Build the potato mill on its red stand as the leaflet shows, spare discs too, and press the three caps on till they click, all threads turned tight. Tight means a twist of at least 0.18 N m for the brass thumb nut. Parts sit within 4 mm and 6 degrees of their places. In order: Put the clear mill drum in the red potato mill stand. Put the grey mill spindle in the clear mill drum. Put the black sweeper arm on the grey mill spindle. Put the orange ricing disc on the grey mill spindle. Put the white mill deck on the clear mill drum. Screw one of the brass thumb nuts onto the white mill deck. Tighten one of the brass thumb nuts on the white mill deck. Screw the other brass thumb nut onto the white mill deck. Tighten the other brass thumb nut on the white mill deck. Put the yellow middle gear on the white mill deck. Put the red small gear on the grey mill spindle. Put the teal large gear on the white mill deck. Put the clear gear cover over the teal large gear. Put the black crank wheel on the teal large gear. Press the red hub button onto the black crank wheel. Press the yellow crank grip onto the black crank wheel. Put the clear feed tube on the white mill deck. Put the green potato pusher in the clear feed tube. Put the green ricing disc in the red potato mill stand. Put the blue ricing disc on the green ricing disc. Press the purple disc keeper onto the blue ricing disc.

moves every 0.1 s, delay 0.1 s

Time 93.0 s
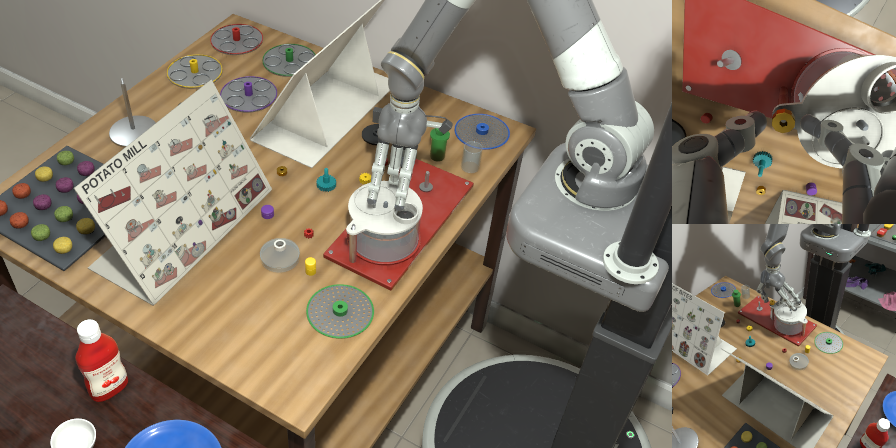C546 R532808586500600500491500400037t500469676i530625657m500529679r470622659e574653559

R500500500500470500500
hold
hold
hold
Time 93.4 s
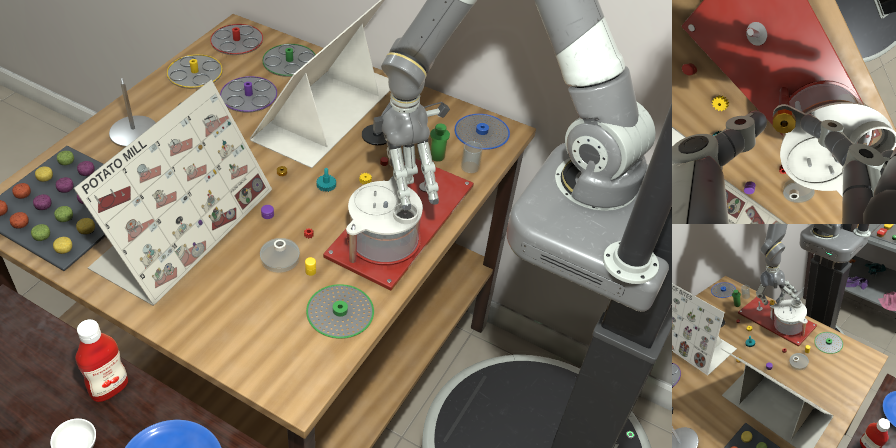C546 R532808586500600500528500404037t500469676i530625657m500529679r470622659e576654561

Rt500508500i500502499m500495500r500503497
hold
Rt500508500m500495500
Rt500506500i500502498m500495500r500503497
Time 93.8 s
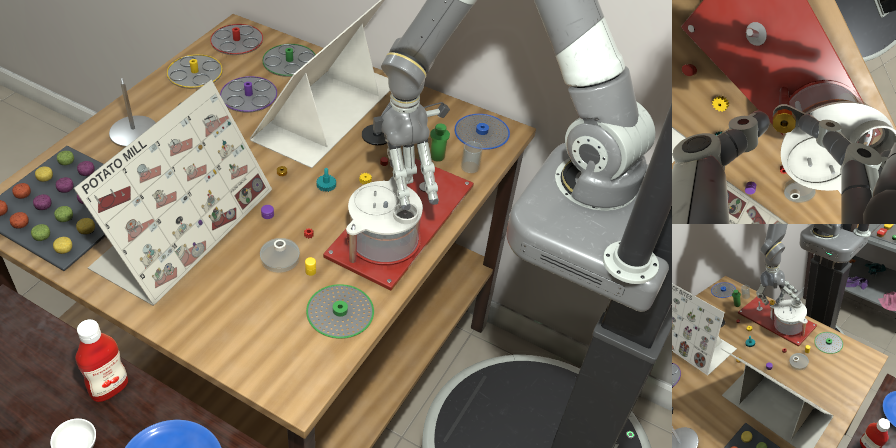C546 R532808586500600500527500404027t500474676i530626656m500525679r470622660e576654561

Rt500506500m500494500
Rt500509499r500503497
Rt500510498m500493499r500503497
R500500499t500512496m500491497
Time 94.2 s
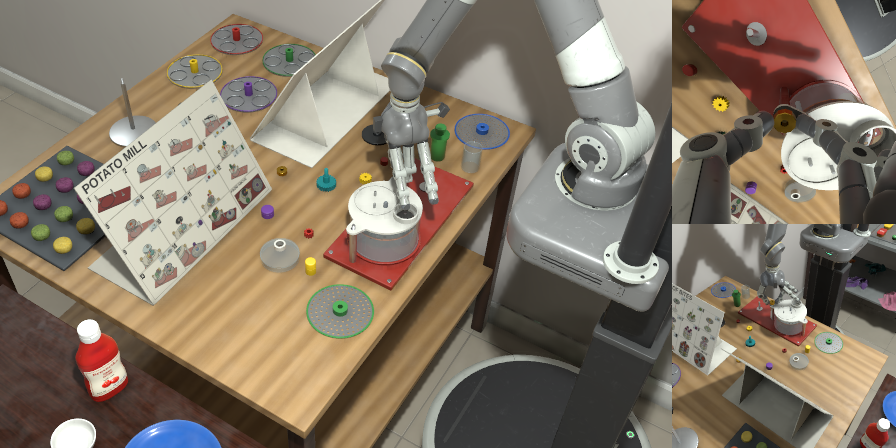C546 R532808586500600500527500404022t500478677i530628654m500523680r470620661e576653561

Rt500513495m500491497r500503497
Rr500503497
Rt500512495r500503497
hold
R501500498500503500500
R501500498500523500500
R501500498500544500500
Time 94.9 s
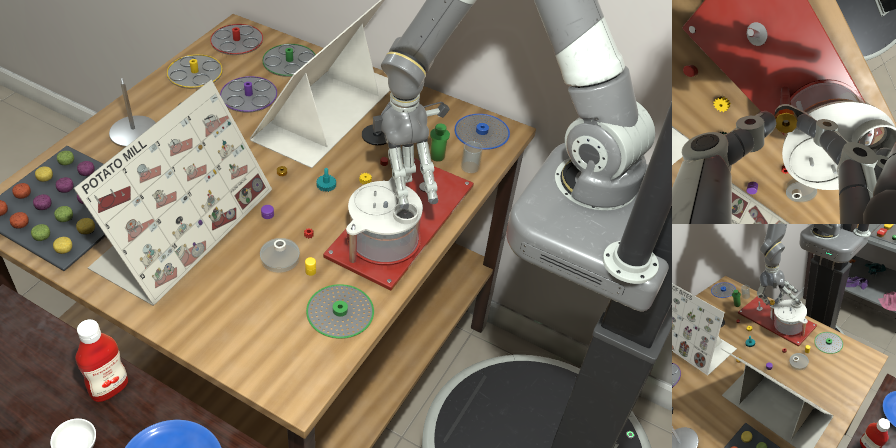C546 R532808586500600500521500402022t500479676i530628654m500524679r470619662e575653561

R500500498500552500500e489499483
R500500497500553500500
R500499498500554500500
R499499498500554500500
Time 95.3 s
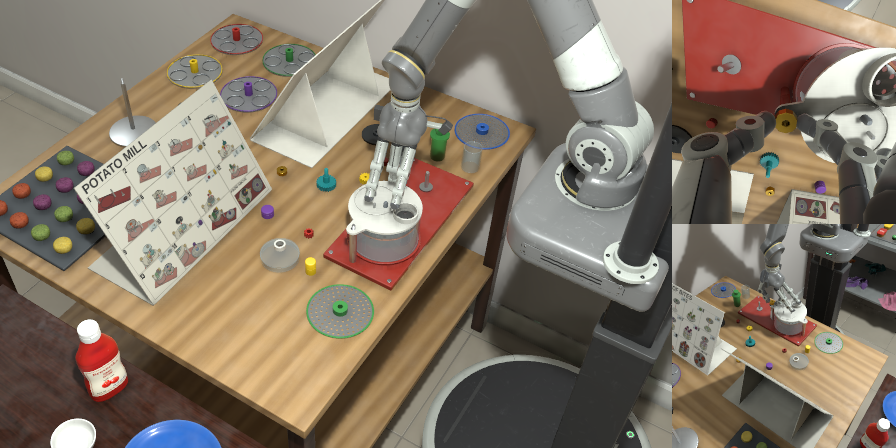C546 R532808586500600500445500417022t500479676i530628654m500524679r470618662e570653554

R499500498500554500500
R499500498500554500500e487501482
R498499499500553500500
R498499499500553500500
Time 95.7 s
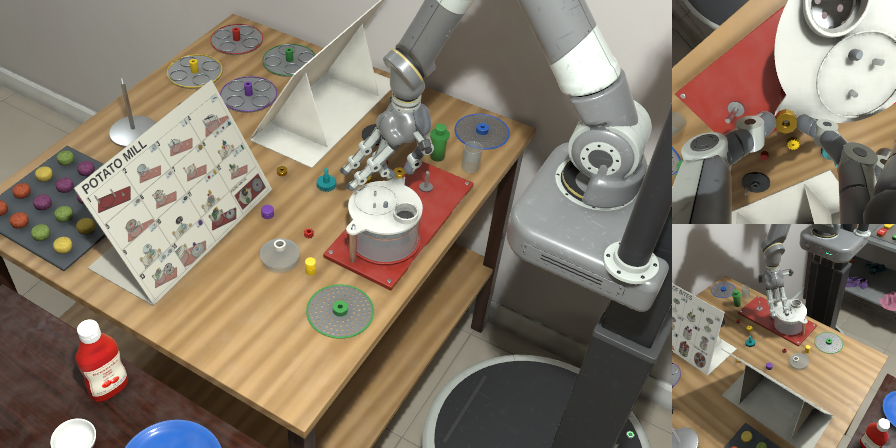C546 R533808586500600500401500485022t500479676i530628654m500524679r470618662e565654547

R498499500500554500500
R498499500500554500500
R498499500500553500500e486505479
R498499501500554500500
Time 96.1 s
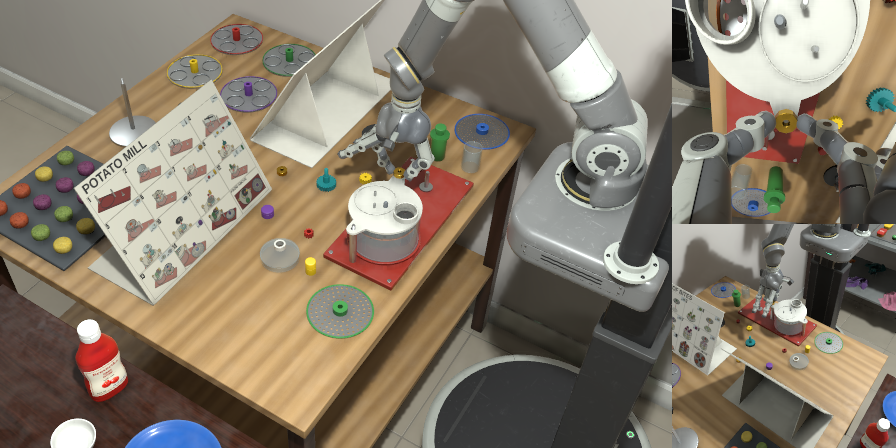C546 R532808586500600499422500563022t500479676i530628654m500524679r470618662e560656540

R498500501500554500500
R499499501501553500500
R499499502500553500500
R499499502500554500500
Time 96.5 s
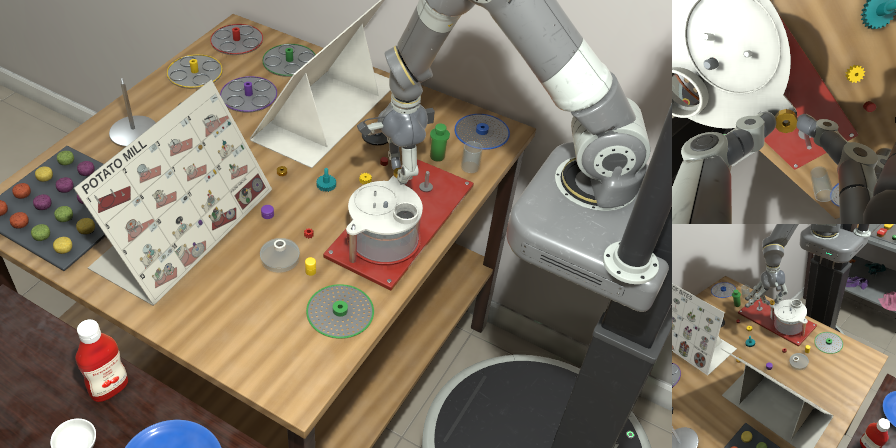C546 R532808585500600500494500600022t500479676i530628654m500524679r470618662e553659531

R500499502500553500500
R501499502500553500500e483515475
R501500501500553500500
R500499502500553500500
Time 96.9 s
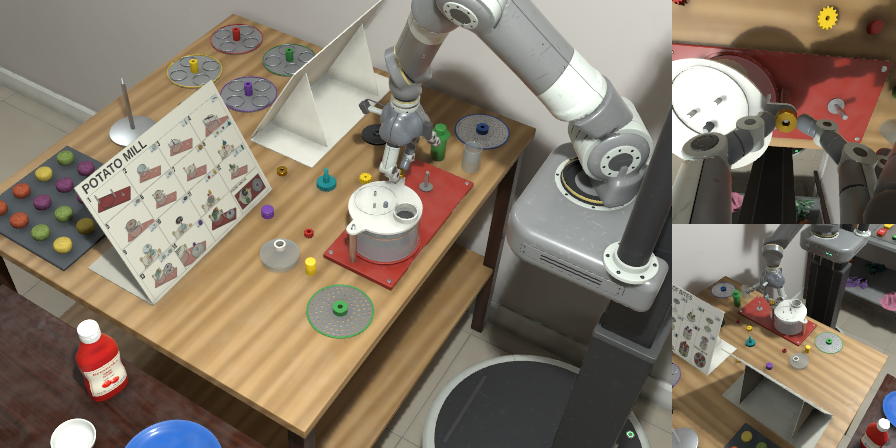C546 R532808585500600500569501572021t500479676i530628654m500523679r470618662e546665521

R501499502500554500500
R501500502500554499500
R502500501500553499500
R502500501500553500500
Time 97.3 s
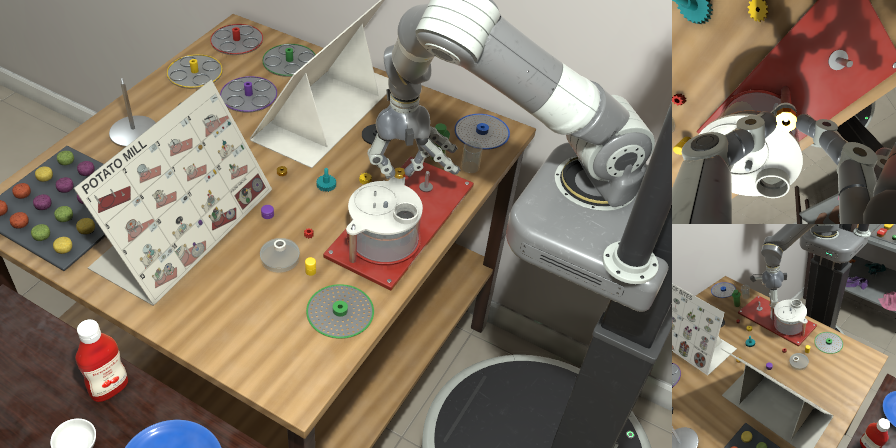C546 R531808586500600500600500497020t500480676i530628654m500523679r470618662e539675511

R502500500500553500500
R503500500500553500500
R503500500500553500500
R502500499500553499500
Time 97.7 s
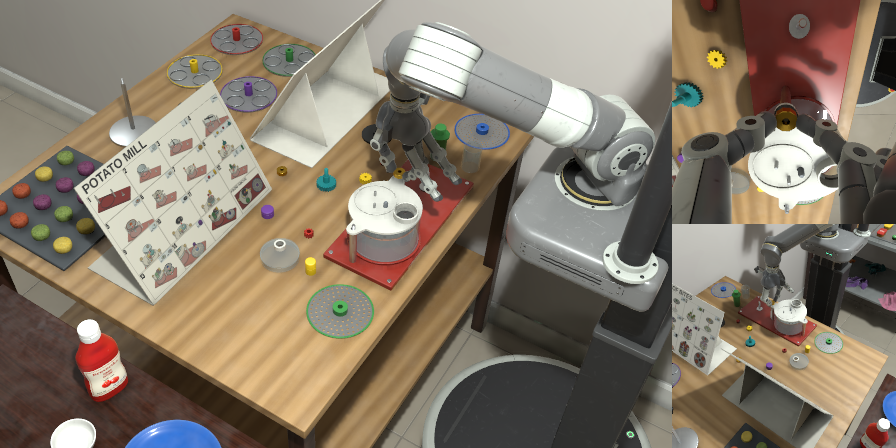C546 R531808586499600500565501424020t500480676i530628654m500523679r470618662e533686503

R502500499499553499500
R502500498499550500500
R502500498500531500500
hold
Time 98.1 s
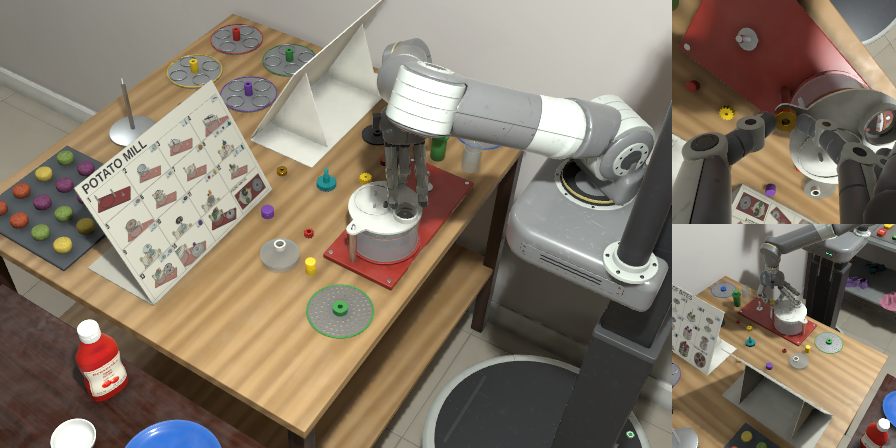C546 R532808586500600500495500400020t500480676i530628654m500523679r470618662e529696497

hold
hold
Rt500499500m500498499r500502499
Rt500499500m500499500r500501500
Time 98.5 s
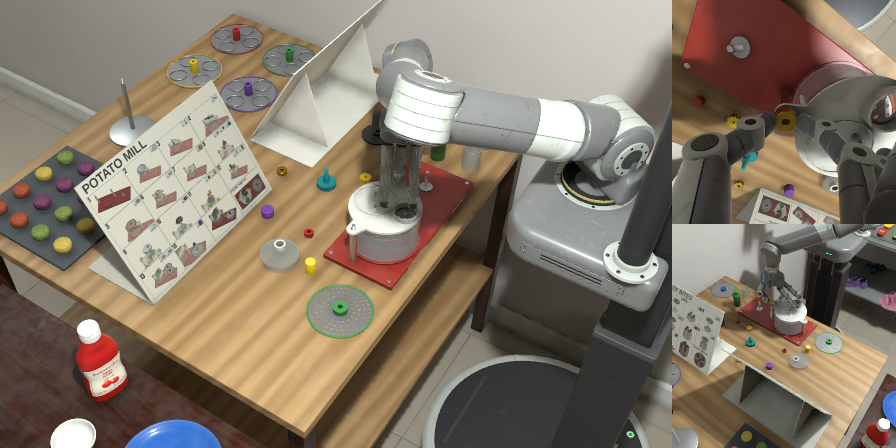C546 R532808586500600500492500400021t500479676i530628654m500523679r470619662e529696497

Rt500499500m500502500
R501500499500496500500t500499500m500503500
R501500499500477500500t500498499m500505500
R501500499500457500500t500493499i500499501m500507499r500502499
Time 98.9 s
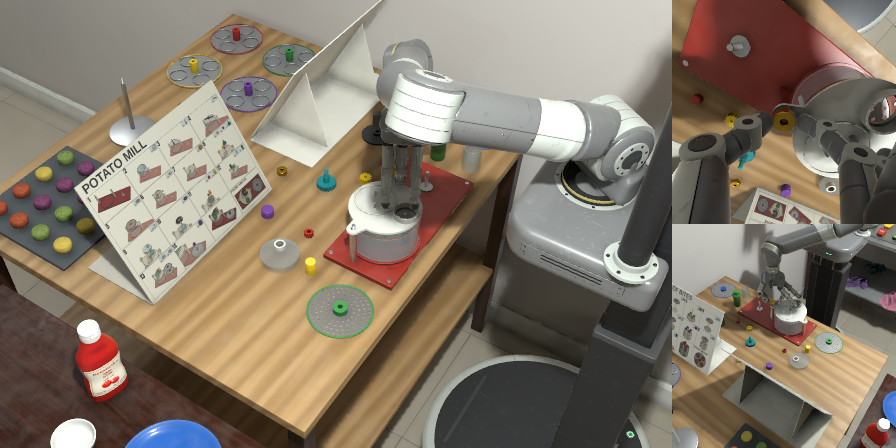C546 R532808586500600500508500400027t500475676i530628654m500525679r470618663e530694498

R500500500500448500500t500492499i500498502m500505499r500504497
R500499500500446500500t500492499i500497502m500502499r500505496
R500499500500446500500t500497500i500498502r500504496
R500500500500445500500r500503498
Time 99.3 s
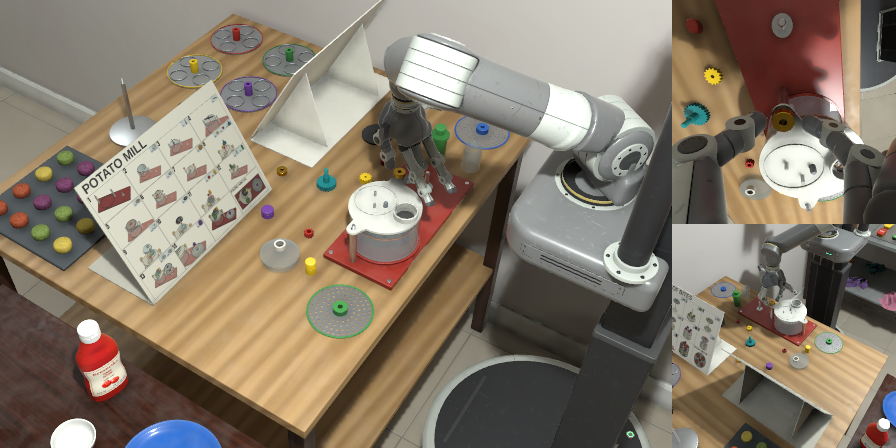C546 R532808586500600500579500439039t500467675i530623658m500530678r470623659e535681506

R500500501501445500500t500501500i500502498r500503498e512477518
R500499500501446500500i500501499
R500499499500446500500
R500499500500446500500i500502498
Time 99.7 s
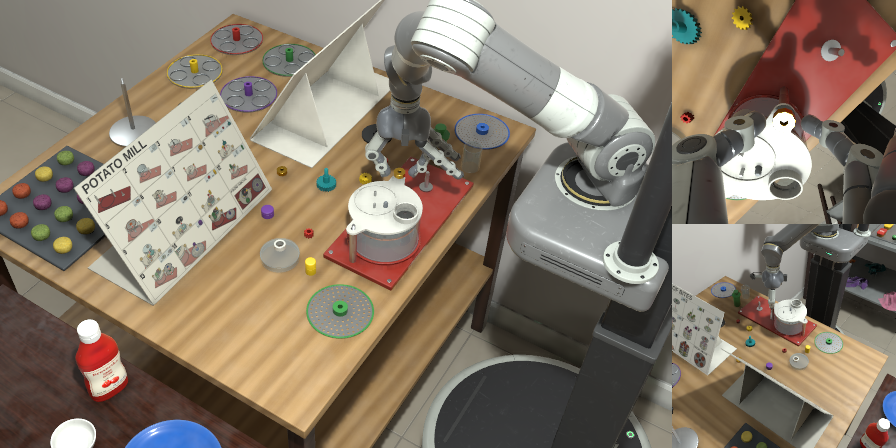C546 R532808586500600500598500520038t500468676i530623658m500529678r470624657e542671515

R500500501500446500500i500502498
R500500500500446500500
R500499500500446500500
R501499500500445500500
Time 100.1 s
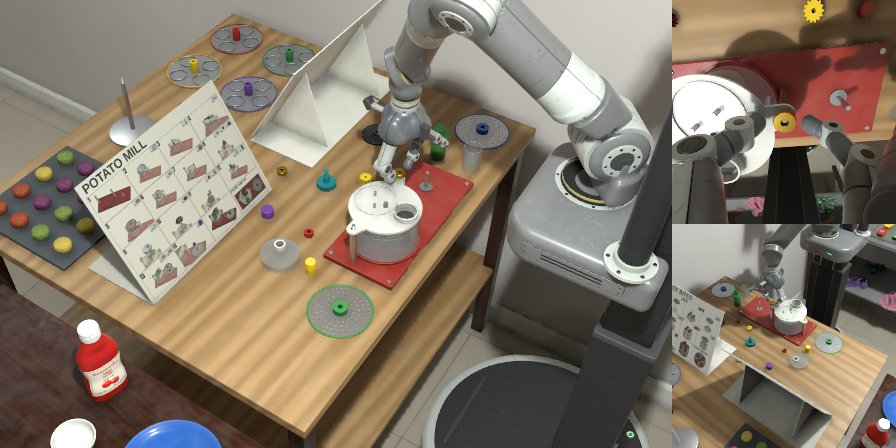C546 R532808586500600500549500587038t500468676i530623659m500529678r470624658e549662525

R500500500500446500500r500501499
R500500500500446500500e514491519
R500499500500446500500
R501499500500446500500
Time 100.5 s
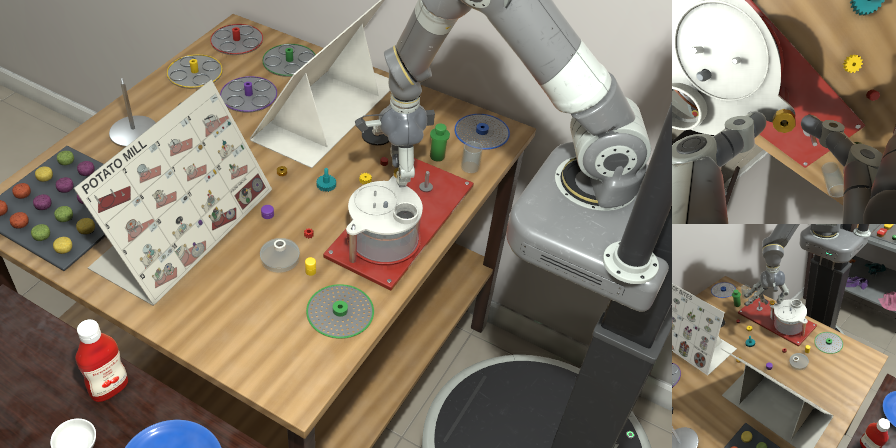C546 R532808586500600500466500594038t500468676i530623659m500529678r470624658e556658535

R500500500500446500500
R500500500500446500500
R500500500500446500500
R501500500500448500500
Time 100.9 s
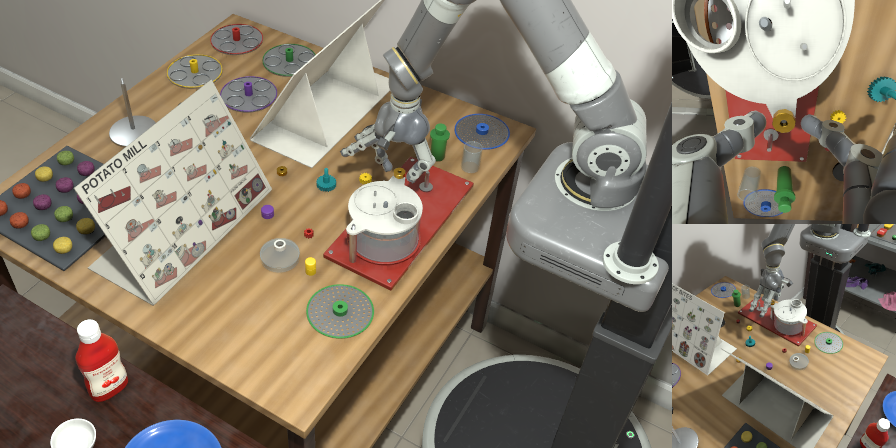C546 R532808586500600500407500536038t500468676i530623659m500529678r470623658e563655543

R500500501500467500500e505498508
hold
R500500499500499500500
hold
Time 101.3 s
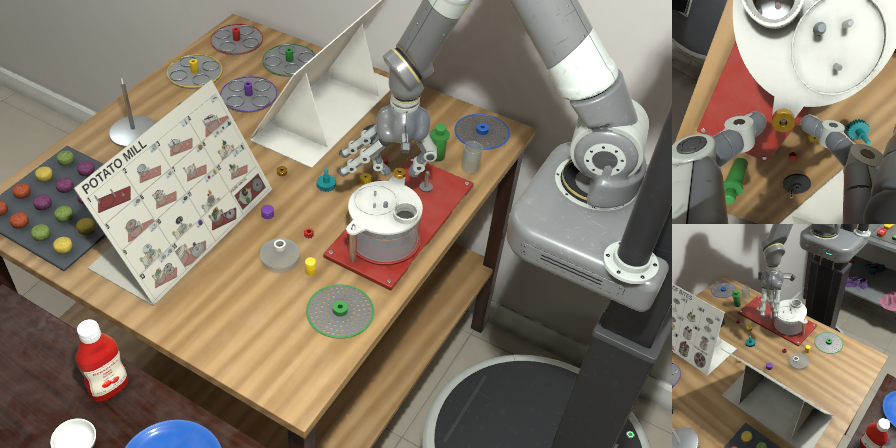C546 R532808586500600500400500506038t500468676i530623659m500529678r470623658e564654545

Rt500507500m500496500r500503497
Rt500507501m500496501
Rt500507501m500496501
Rt500507500m500495500
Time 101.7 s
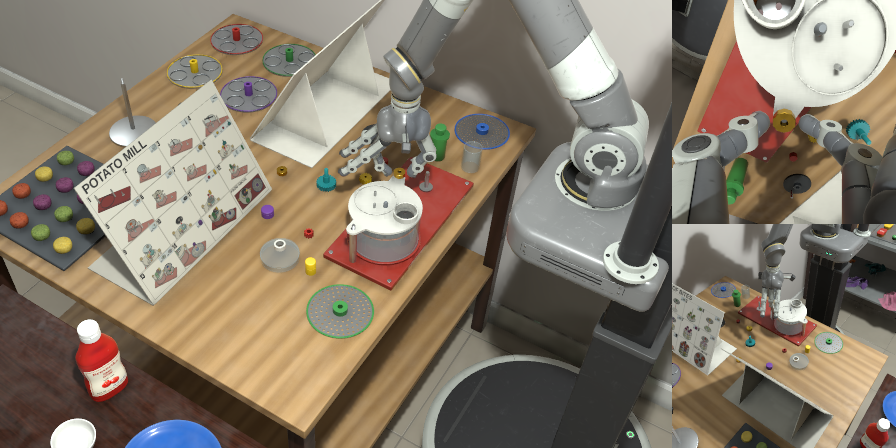C546 R532808586500600500400500507029t500474676i530623659m500526679r470624658e564654545

Rm500494500
Rm500494500
Rt500505499m500495499
Rt500507499m500493498
Rt500509498m500492497
Rt500510498
hold
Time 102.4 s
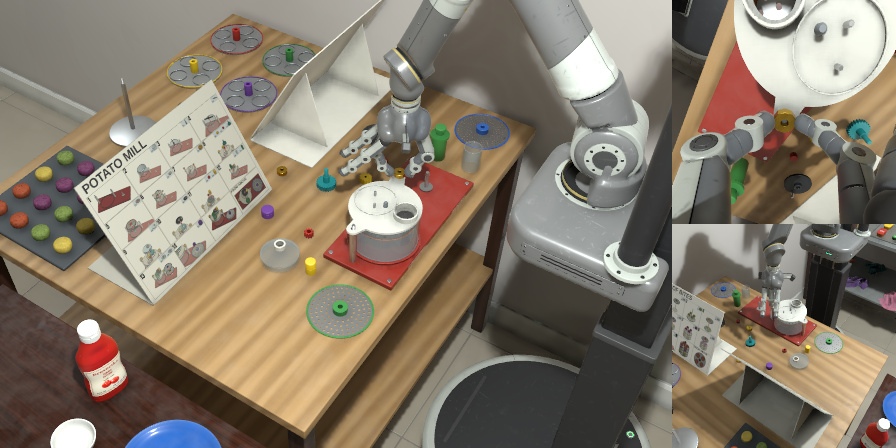C546 R532808586500600500400500507020t500479677i530623659m500522679r470624658e564654545

Rt500510497
Rt500511496
R498500500500503500500
R499500500500522500500
R499500500500544500500
R499500500500554500500
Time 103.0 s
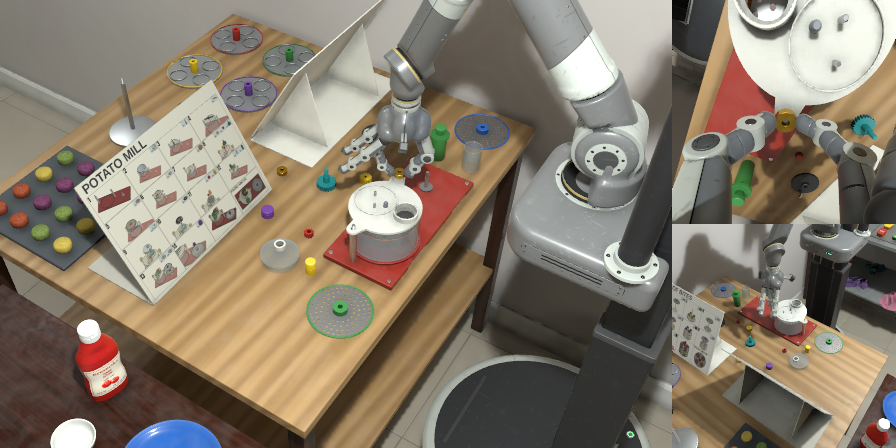C546 R532808586500600500405500531020t500480676i530623659m500523679r470624658e562655542

R498500501500556500500
R499500501500557500500
R499500501500557500500e484509478
R499500501500556500500
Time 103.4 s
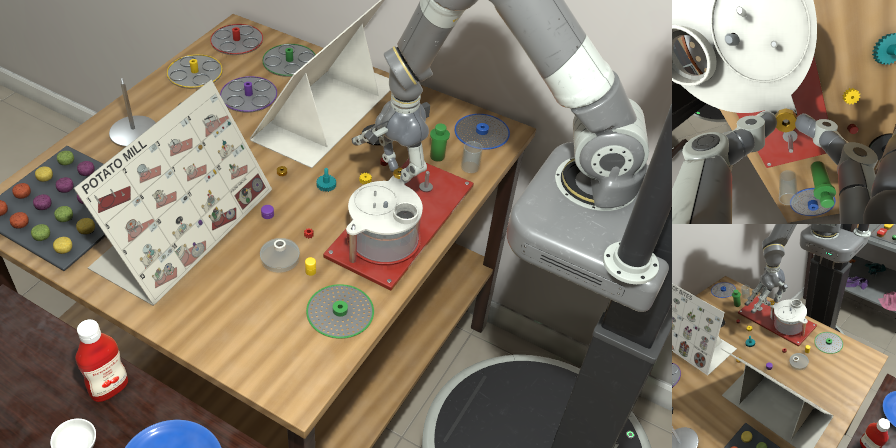C546 R532808585500600500462500593020t500480676i530623659m500523679r470624658e555658534

R500500502500556500500
R501500502500556500500
R501500501500556500500e483515475
R501500501501556500500
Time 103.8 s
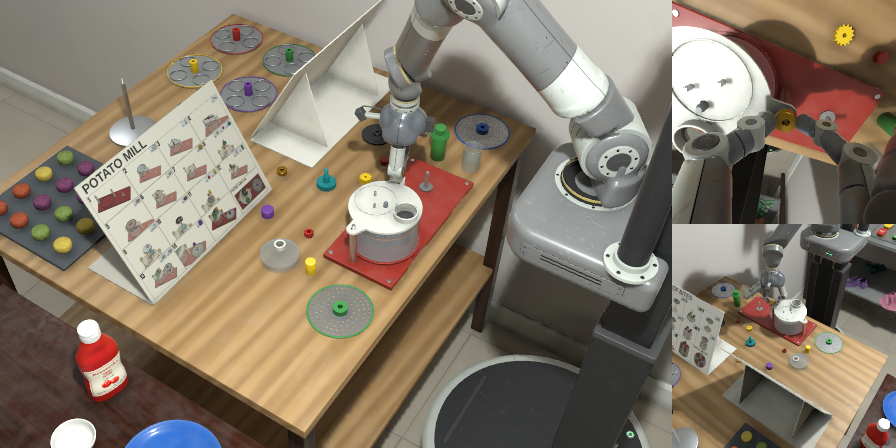C546 R532808585500600499547501588020t500480676i530623659m500523679r470624658e548663524

R501500501501556500500
R502500501500556500500
R502500501499556500500
R502500500500556500500
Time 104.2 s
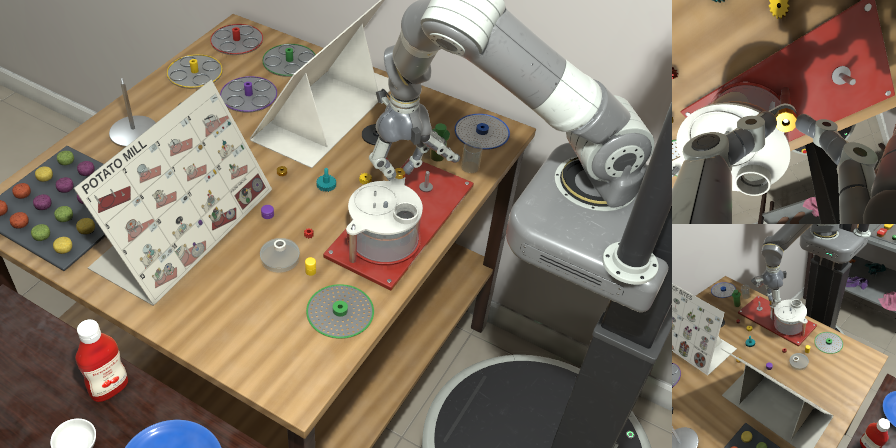C546 R531808586499600500598501521020t500480676i530623659m500523679r470624658e541672514

R502500500500556499500
R502500499499556499500
R502500499500556500500
R502500499500555500500
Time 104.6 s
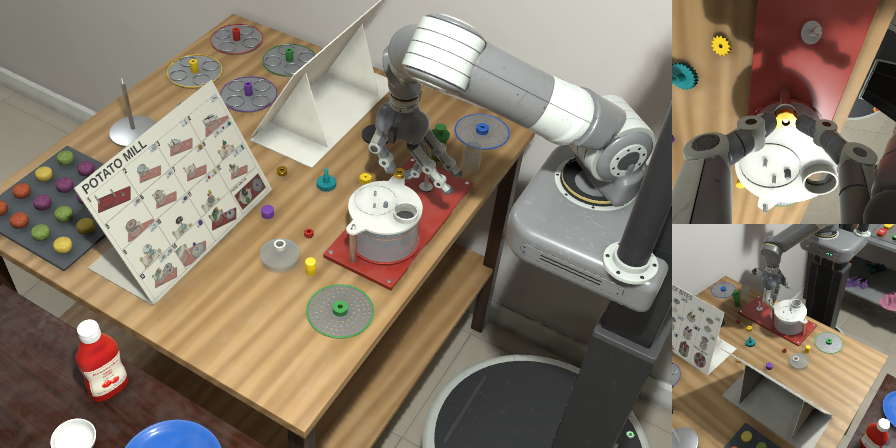C546 R532808586500600500578500438020t500480676i530623659m500523679r470624658e534684504

R502500498499554500500
R502500498499554500500
R501500498500553500500
R501500498500536500500
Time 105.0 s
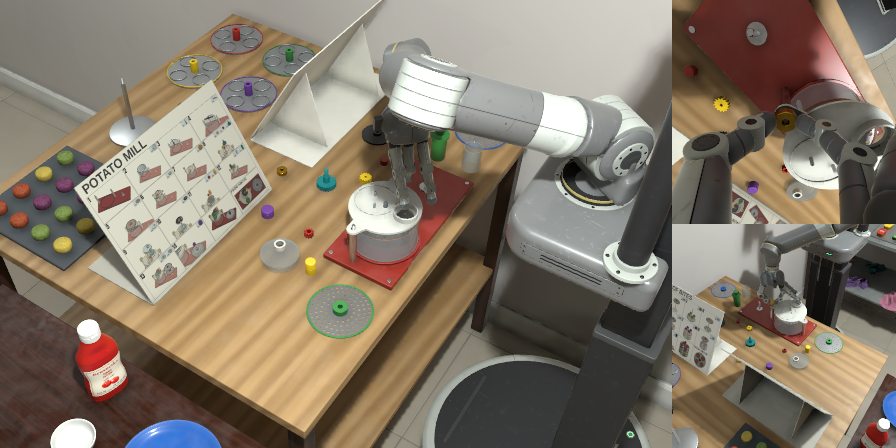C546 R532808586500600500506500400020t500480676i530623659m500523679r470624658e529696497

R500500498499514500500
R500500498499503500500
hold
Rt500500499m500496499
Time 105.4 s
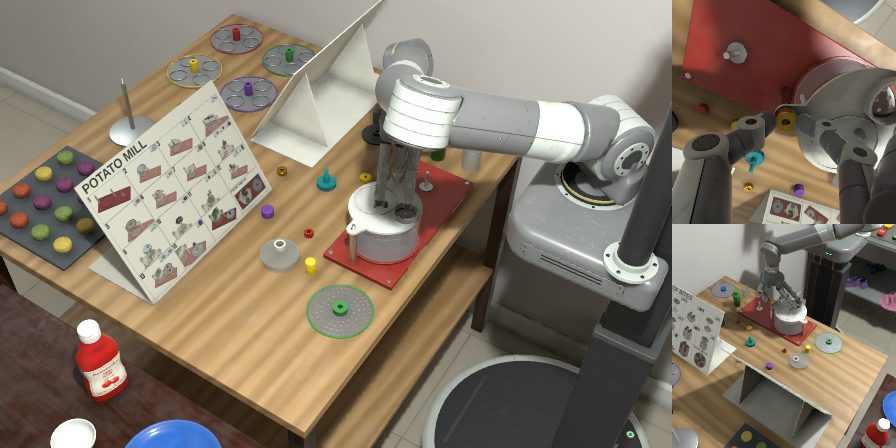C546 R532808586500600500482500402020t500480676i530623659m500523679r470624658e529698496

Rt500500499i500501499m500498500r500501499
Rt500501500i500501500m500501500r500501500
Rt500500499m500502500
R500500499500499500500t500499500m500504500
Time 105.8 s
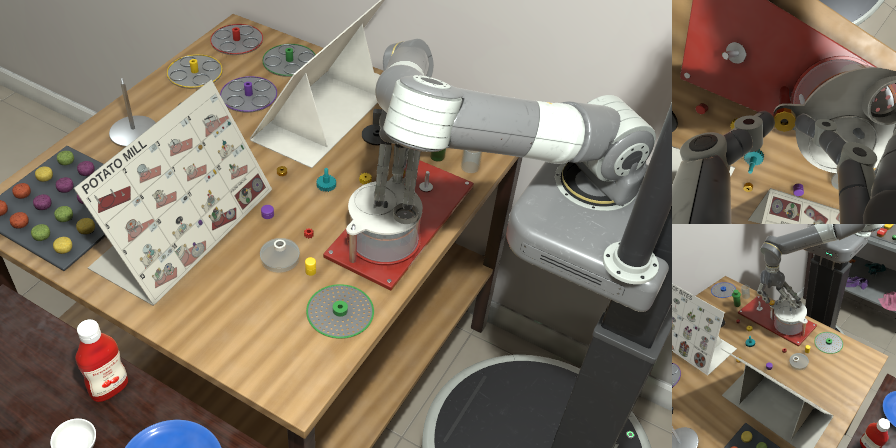C546 R532808586500600500483500402023t500477677i530622659m500523679r470623658e529698496

R500500499500483500500t500497500i500501500m500505500r500501500
R500500499500460500500t500491500i500501500m500507500r500501500
R500500500500449500500t500491499i500501499m500504499
R501500501500447500500t500492499m500501499
